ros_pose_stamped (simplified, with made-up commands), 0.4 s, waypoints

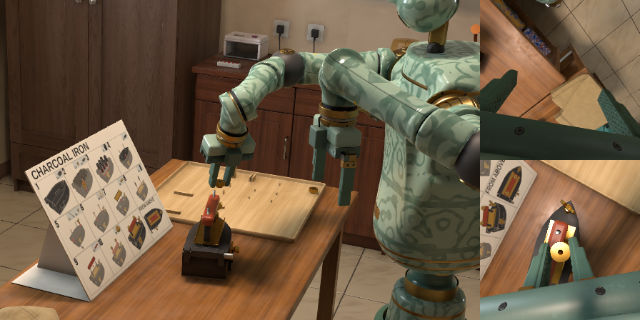R 522 0 974, 15 -30 -94, -91 -42 -1, 24. L 315 363 1117, 0 -1 -100, -30 96 -1, 110. Base. Camera 499 1714 1635, -1 -94 -33, -100 -1 6
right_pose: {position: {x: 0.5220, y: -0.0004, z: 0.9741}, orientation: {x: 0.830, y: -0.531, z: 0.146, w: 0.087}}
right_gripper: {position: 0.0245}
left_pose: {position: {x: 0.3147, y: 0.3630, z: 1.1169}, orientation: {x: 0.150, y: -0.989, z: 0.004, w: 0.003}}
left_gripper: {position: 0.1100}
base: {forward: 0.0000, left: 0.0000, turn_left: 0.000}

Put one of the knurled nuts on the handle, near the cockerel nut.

right_pose: {position: {x: 0.5309, y: -0.0147, z: 0.9695}, orientation: {x: 0.830, y: -0.531, z: 0.146, w: 0.087}}
right_gripper: {position: 0.0118}
left_pose: {position: {x: 0.3145, y: 0.3628, z: 1.1171}, orientation: {x: 0.146, y: -0.989, z: 0.003, w: 0.003}}
base: {forward: 0.0002, left: 0.0002, turn_left: 0.000}
